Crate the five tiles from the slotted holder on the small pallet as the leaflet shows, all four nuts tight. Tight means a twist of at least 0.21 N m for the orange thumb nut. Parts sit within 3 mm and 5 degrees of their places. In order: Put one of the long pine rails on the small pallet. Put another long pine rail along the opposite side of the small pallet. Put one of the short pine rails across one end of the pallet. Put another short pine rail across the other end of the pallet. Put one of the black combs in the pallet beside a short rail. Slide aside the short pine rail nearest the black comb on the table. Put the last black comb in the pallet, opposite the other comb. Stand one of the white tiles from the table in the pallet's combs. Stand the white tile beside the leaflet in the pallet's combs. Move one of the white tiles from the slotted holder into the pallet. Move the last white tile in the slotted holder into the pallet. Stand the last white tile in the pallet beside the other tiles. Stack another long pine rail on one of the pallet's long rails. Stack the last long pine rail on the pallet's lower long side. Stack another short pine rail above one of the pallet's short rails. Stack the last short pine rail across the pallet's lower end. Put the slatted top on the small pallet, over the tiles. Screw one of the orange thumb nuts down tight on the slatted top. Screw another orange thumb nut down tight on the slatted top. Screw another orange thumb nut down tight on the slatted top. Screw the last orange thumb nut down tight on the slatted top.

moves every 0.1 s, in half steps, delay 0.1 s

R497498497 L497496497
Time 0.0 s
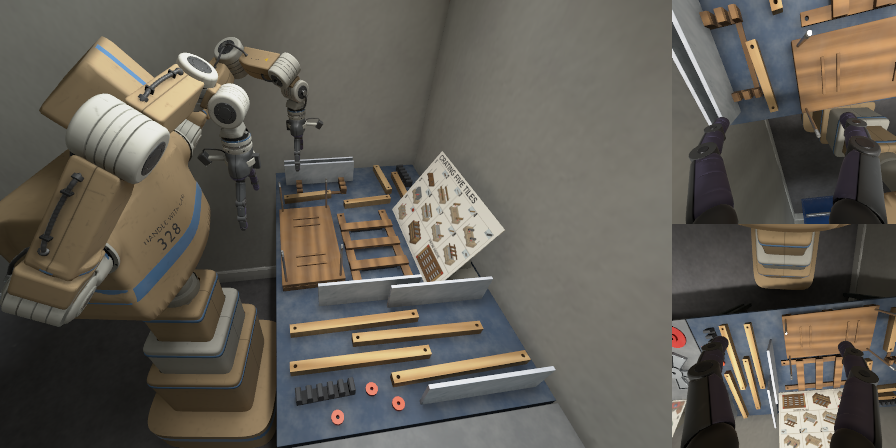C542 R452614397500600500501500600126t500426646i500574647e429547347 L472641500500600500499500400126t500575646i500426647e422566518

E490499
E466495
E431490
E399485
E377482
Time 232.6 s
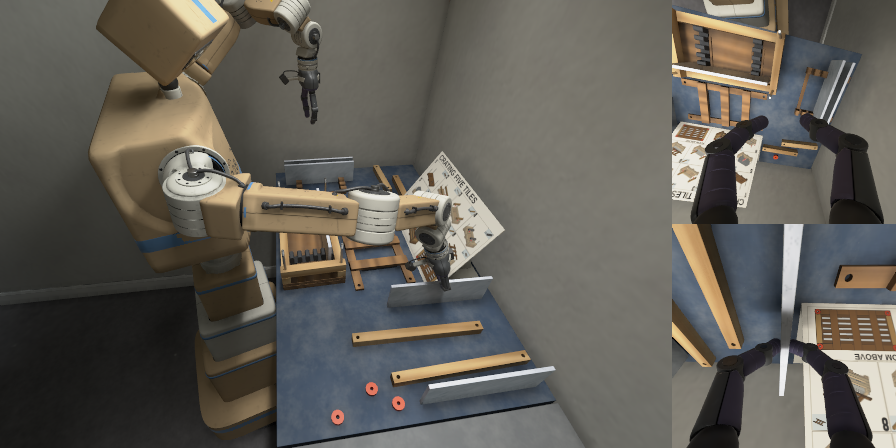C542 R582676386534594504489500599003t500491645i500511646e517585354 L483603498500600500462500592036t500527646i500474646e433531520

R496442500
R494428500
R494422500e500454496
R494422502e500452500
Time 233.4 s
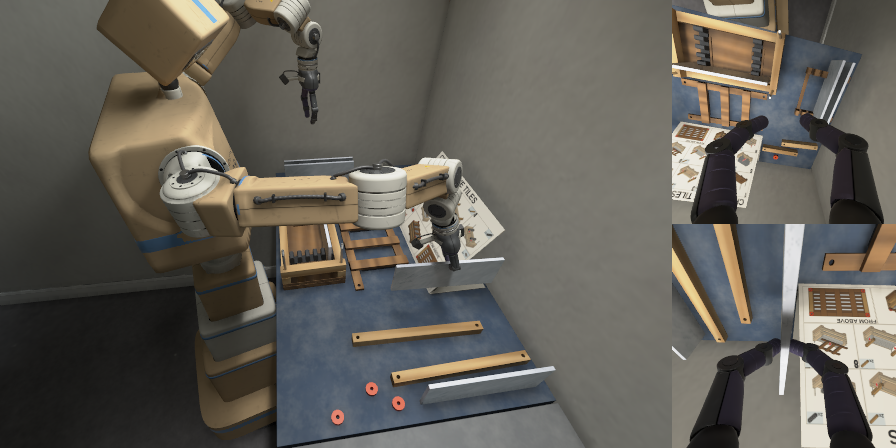C542 R582652386534594504489500599003t500491645i500511646e517569349 L483603498500600500462500592036t500527646i500474646e433531520

R494426500
R494426500
R494428500
R496426502
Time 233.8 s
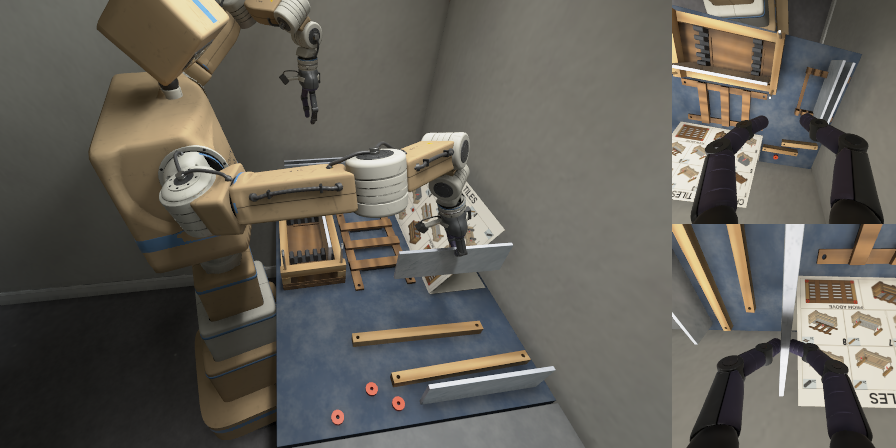C542 R582638386534594504489500599003t500491645i500511646e516561349 L483603498500600500462500592036t500527646i500474646e433531520

R494426502
R494424502e488460524
R494426500e486456526
R494426500e486460530
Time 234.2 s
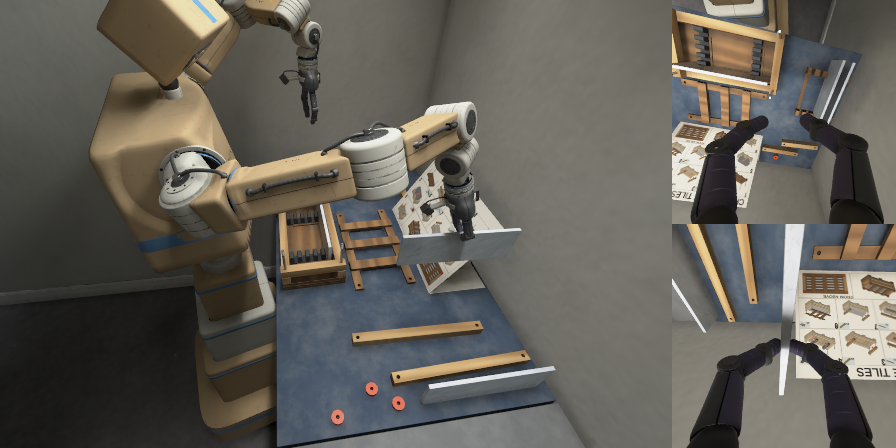C542 R582624386534594504489500599003t500491645i500511646e514553352 L483603498500600500462500592036t500527646i500474646e433531520

R494426500e486466532
R492426500t500524486i500464476e486470536
R490428502500498500500e482468536
R478436510500492500500e482466522
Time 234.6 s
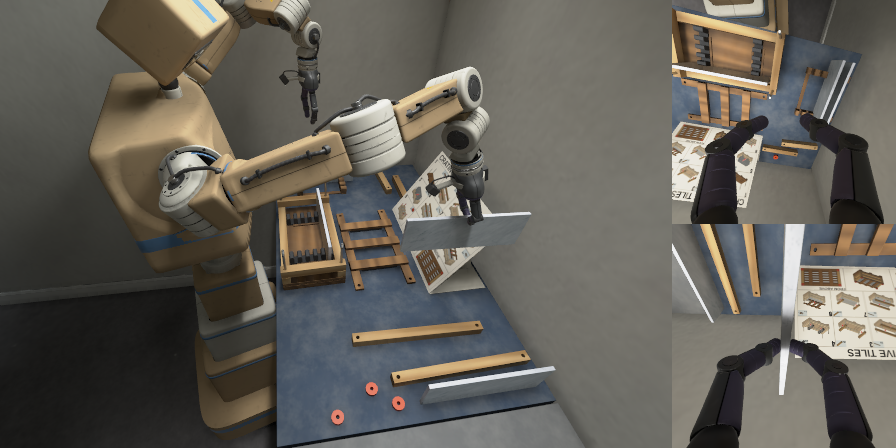C542 R582611386534594504489500599003t500491645i500511646e511546356 L483603498500600500462500592036t500527646i500474646e433531520

R466450518498486500500e480470502
R446470529500476500500e484468478
R428484539500468500500e484472462
R417492545500464500500e487480460
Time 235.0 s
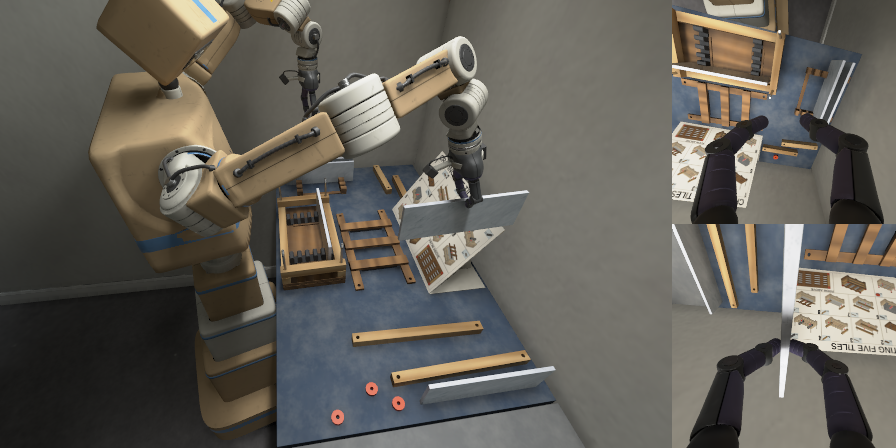C542 R575603391533594508476500597003t500491645i500511646e507539351 L483603498500600500462500592036t500527646i500474646e433531520

R415494549500462500500e492488472
R413496551500460502500e494492480
R415494551500458502500e494492486
R417492549500460502500e494494492
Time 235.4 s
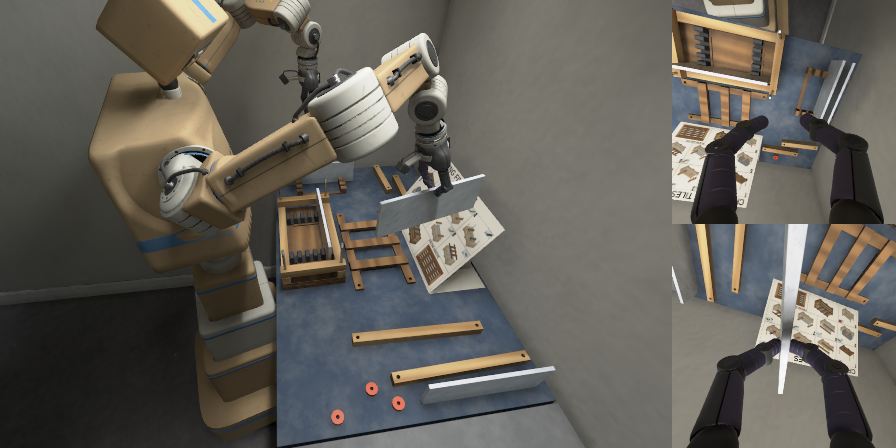C542 R558603401530594517451501587003t500491645i500511646e505536345 L483603498500600500462500592036t500527646i500474646e433531520

R417492549500460502500e496496498
R417492551502460502500e496494504
R417492551502460500500e496494508
R417492551500460500500e496494514
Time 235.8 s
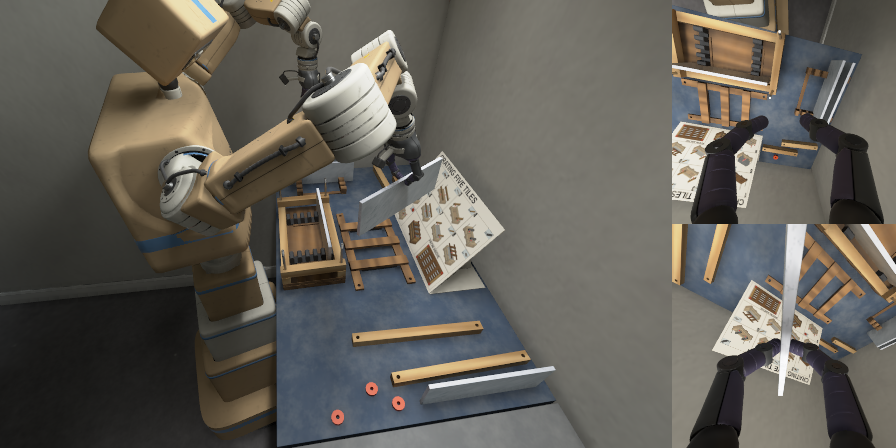C542 R542603411524594524429500570003t500491645i500511646e504535344 L483603498500600500462500592036t500527646i500474646e433531520

R417492551500460502500e498494520
R419492551500460502500e498494522
R419494549500460502500e498494524
R417494549500458500500
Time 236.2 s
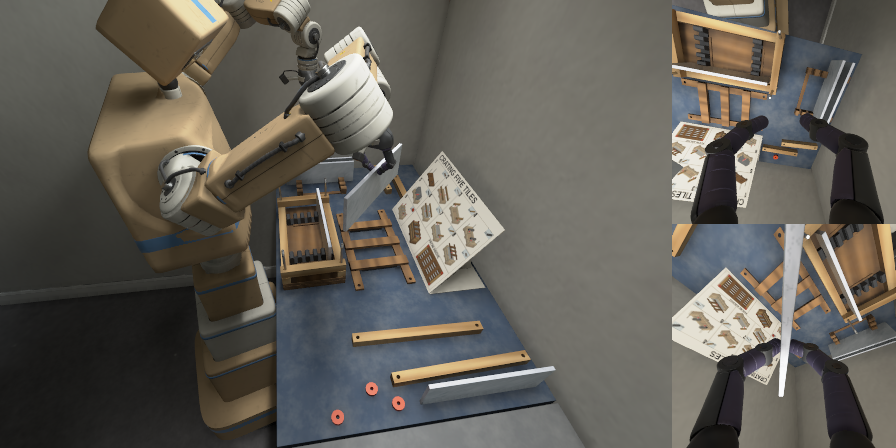C542 R525603422517594530412500547003t500491645i500511646e503534348 L483603498500600500462500592036t500527646i500474646e433531520

R417492549502460500500
R417494549502460502500
R419494549500460502500
R421492549500460500500
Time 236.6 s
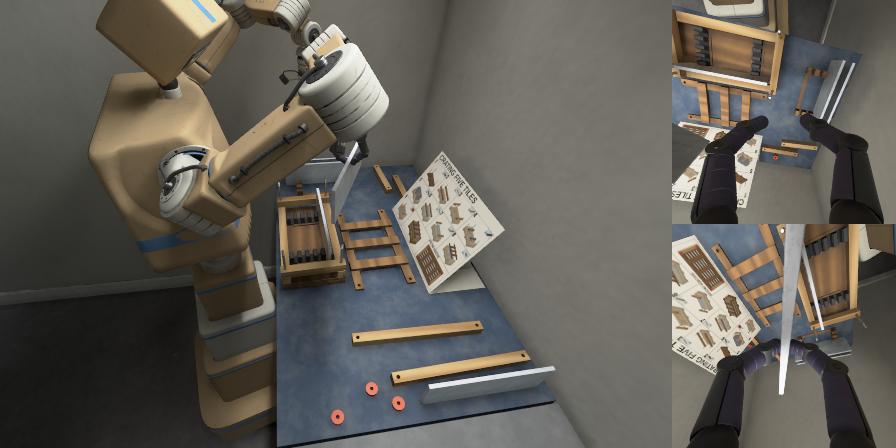C542 R509603432507594533402500521003t500491645i500511646e503533355 L483603498500600500462500592036t500527646i500474646e433531520

R421492549500462500500
R429500543502466502500
R438508535502470502500
R452522527502476500500
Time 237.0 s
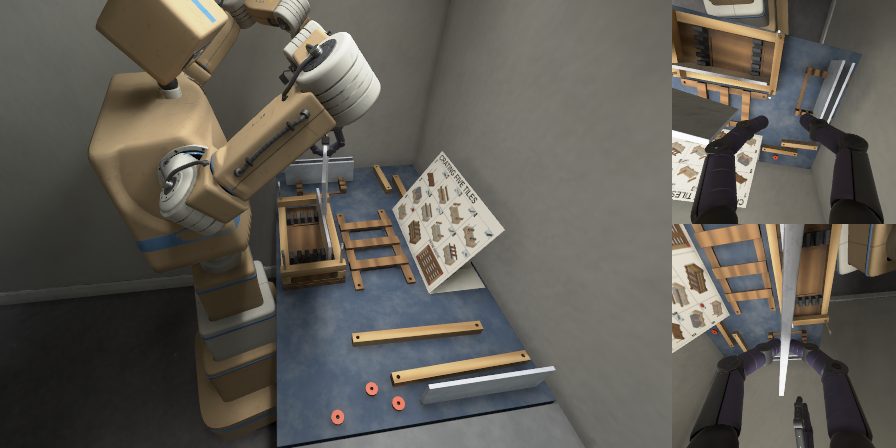C542 R493604442498594534400500495003t500491645i500511646e502533364 L482603498500600500462500592036t500527646i500474646e433531520

R466536518500484500500
R480554508500490500500
R490562502
R496568498
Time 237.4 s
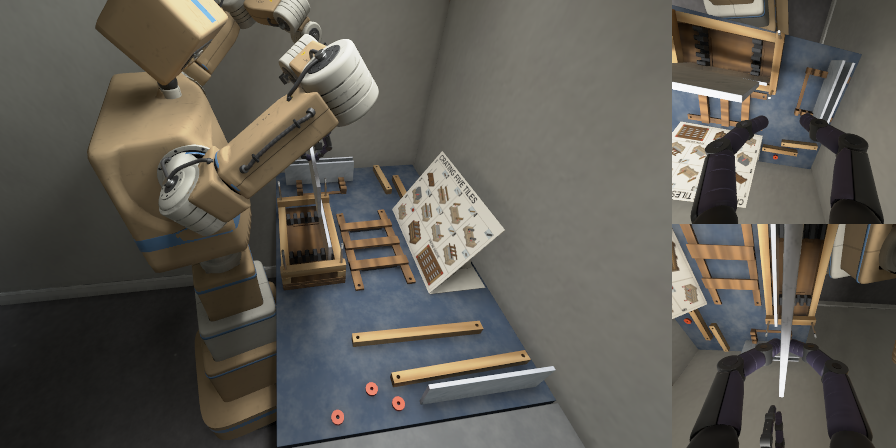C542 R488614446495594533401500484003t500491645i500511646e504538370 L483603498500600500462500592036t500527646i500474646e433531520

R496566496
R498554496
R498536496e508522508
R498514496e504510504
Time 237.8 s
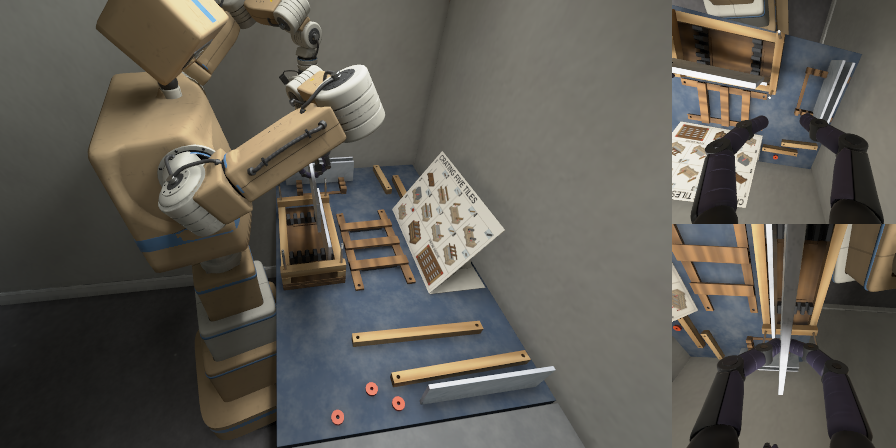C542 R487627446494594534401500484003t500491645i500511646e507546373 L483603498500600500462500592036t500527646i500474646e433531520

Re502502500
hold
hold
hold
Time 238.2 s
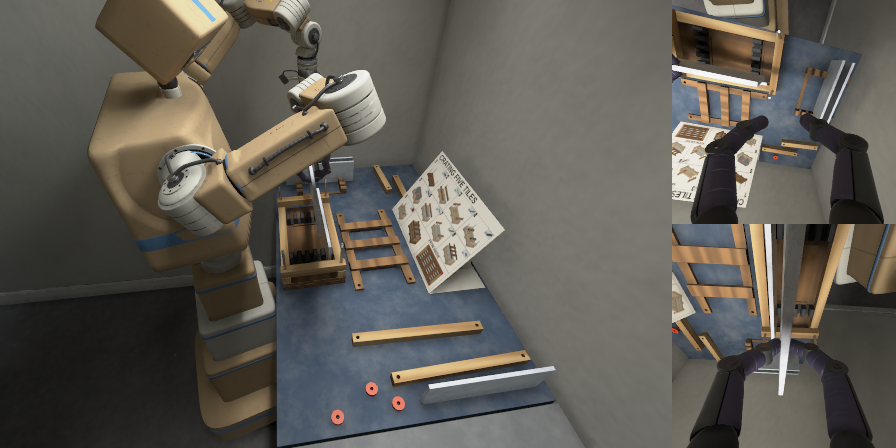C542 R487629446495594534401500484003t500491645i500511646e507546373 L483603498500600500462500592036t500527646i500474646e433531520

hold
R498494498
R500496496
hold
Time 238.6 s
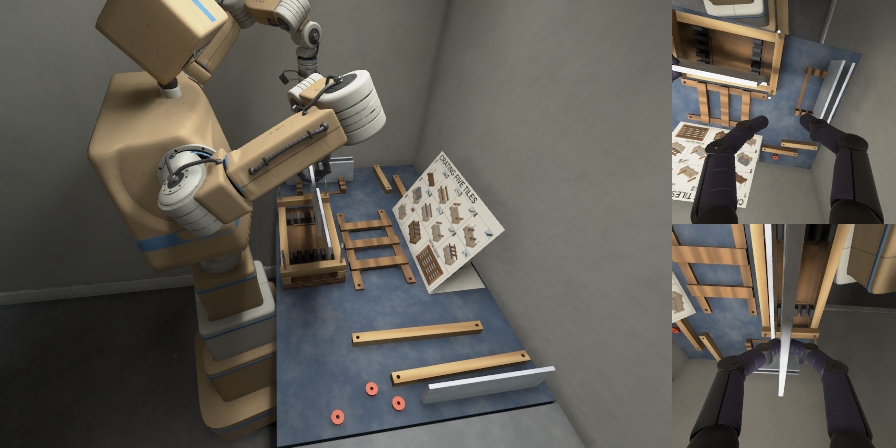C542 R487629446495594534401500484003t500491645i500511646e507546373 L483603498500600500462500592036t500527646i500474646e433531520

hold
hold
R498506496
R500522496
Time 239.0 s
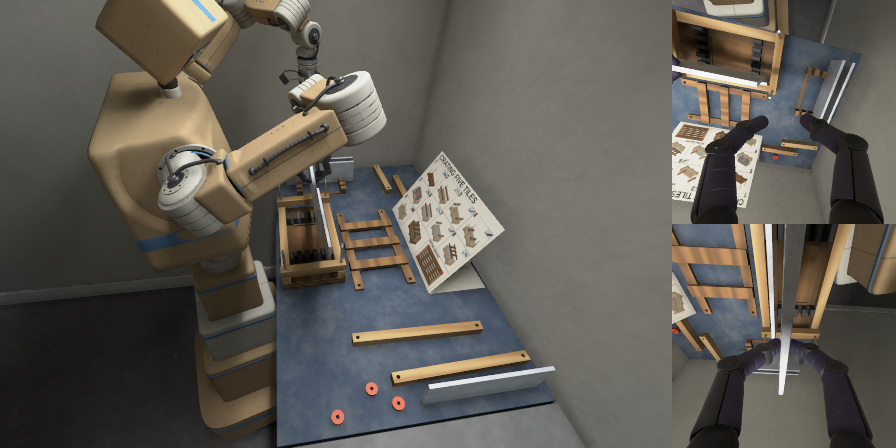C542 R488630446495594534401500484003t500491645i500511646e508547373 L483603498500600500462500592036t500527646i500474646e433531520

R500542496500498502500
R500556498
R500564496500500502500
R500564496500500502500e510544510
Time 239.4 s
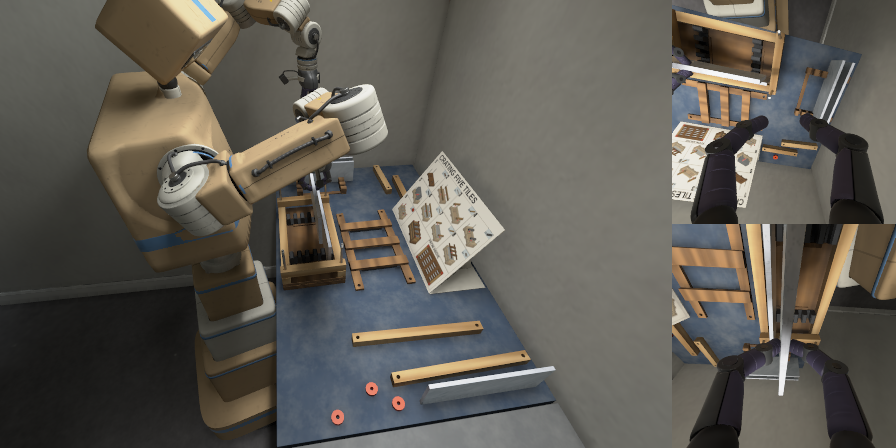C542 R488641446493594533401499483003t500491645i500511646e510555376 L483603498500600500462500592036t500527646i500474646e433531520

R498562496e508542510
R498560496500500502500e506546512
R500546498e504540510
R500534496e504530504
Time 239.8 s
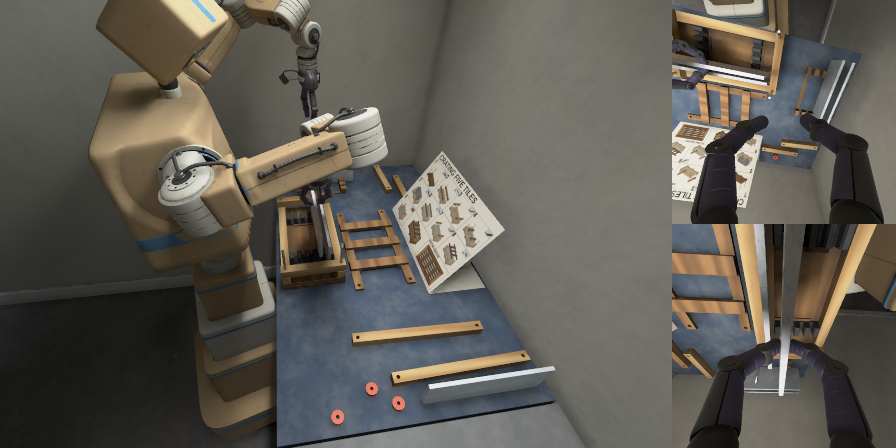C542 R488655446492594533401497483003t500491645i500511646e512564378 L483603498500600500462500592036t500527646i500474646e433531520

R500516496e502518502
R498500496e500504500
hold
hold
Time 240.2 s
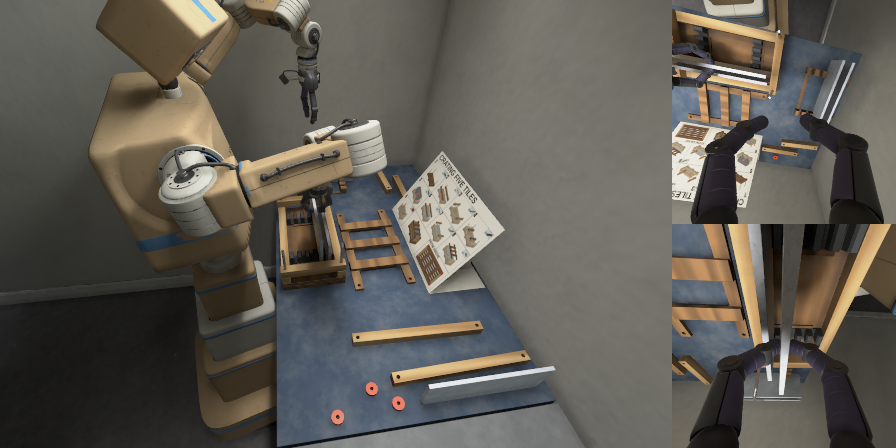C542 R488659446492594533401497483003t500491645i500511646e512566378 L483603498500600500462500592036t500527646i500474646e433531520

hold
hold
R498494498
R496498498502500502500
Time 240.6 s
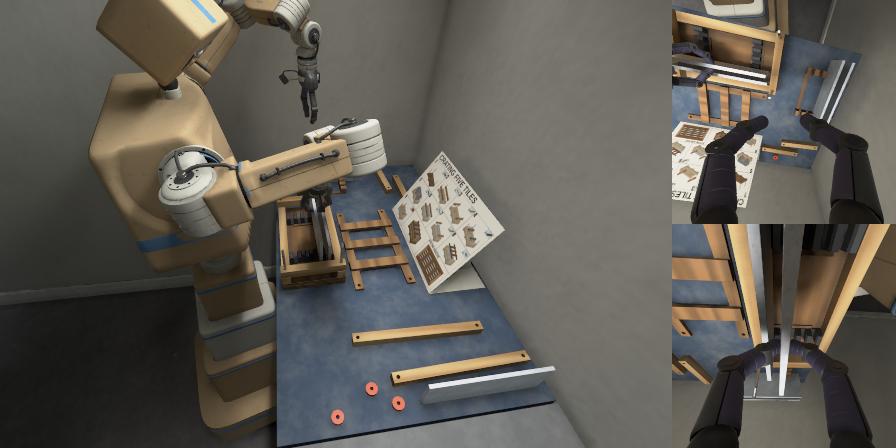C542 R488659446492594533401497483003t500491645i500511646e512566378 L483603498500600500462500592036t500527646i500474646e433531520

R496502498
R498504498
R498502498
R498502498
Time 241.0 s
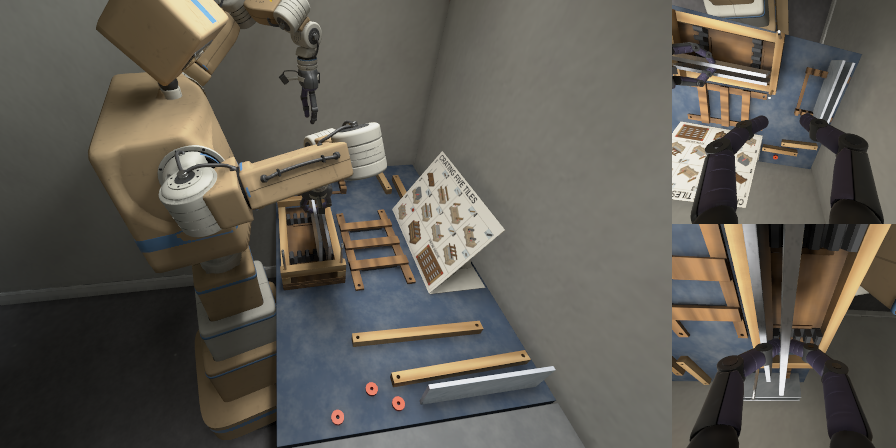C542 R488660446491594534401497483003t500491645i500511646e512568378 L483603498500600500462500592036t500527646i500474646e433531520

R498502496
R498502496
R498500498
hold
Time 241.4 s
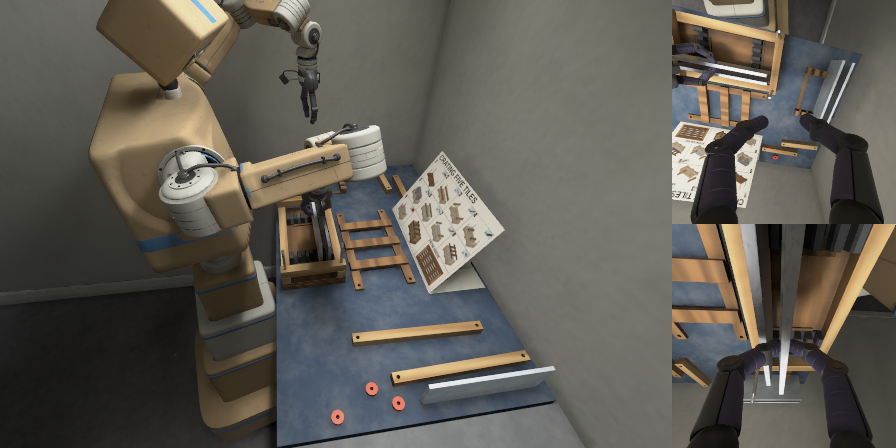C542 R488662446491594534401497483003t500491645i500511646e512569378 L483603498500600500462500592036t500527646i500474646e433531520

hold
hold
R496500496500500496500
R494506496502500494500
R492510496502500494500
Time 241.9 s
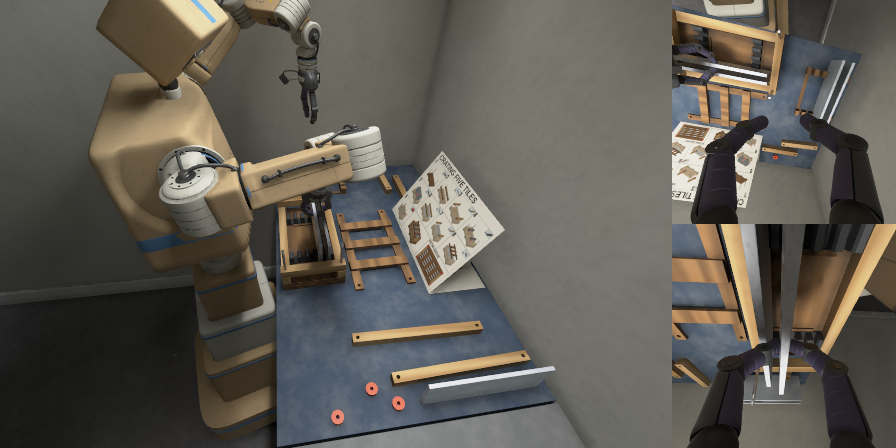C542 R488663446493594534401498483003t500491645i500511646e512570379 L483603498500600500462500592036t500527646i500474646e433531520

R494510496
R494508496500500498500
R496506496
hold
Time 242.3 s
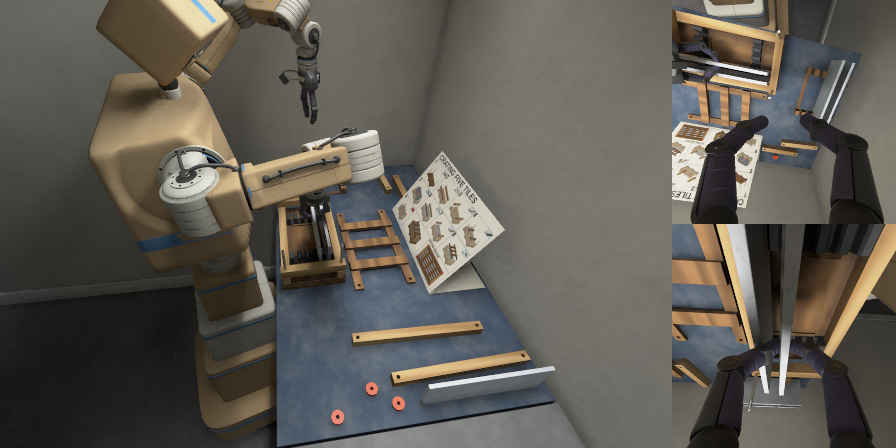C542 R487666446495594535401501483003t500491645i500511646e512572380 L483603498500600500462500592036t500527646i500474646e433531520

hold
hold
R498496498
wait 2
R498492498
hold
R498494498
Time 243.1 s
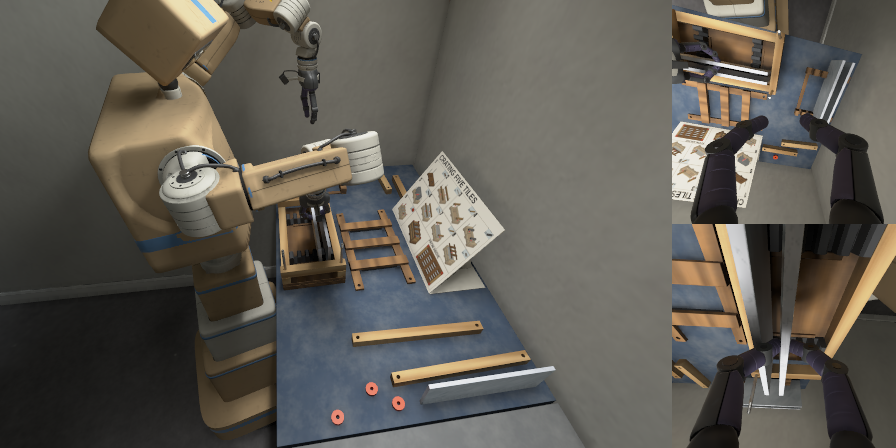C542 R487667446495594534401501483003t500491645i500510646e512572380 L483603498500600500462500592036t500527646i500474646e433531520

Rt500524487i500464475
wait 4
Rt500523487i500465476
R498498498t500511495i500482491
Rt500499500i500500501
Rt500498500i500502500
Rt500497500i500503500
hold
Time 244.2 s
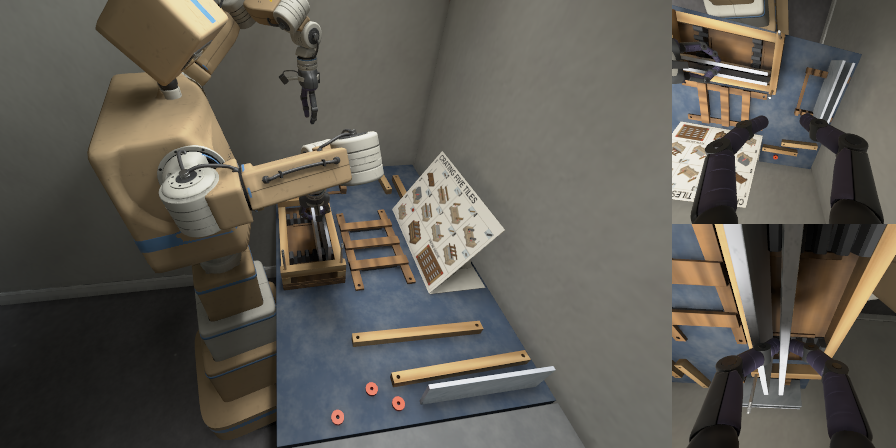C542 R487667446495594535401501483007t500488646i500512646e512572380 L483603498500600500462500592036t500527646i500474646e433531520

hold
hold
Rt500498500
hold
hold
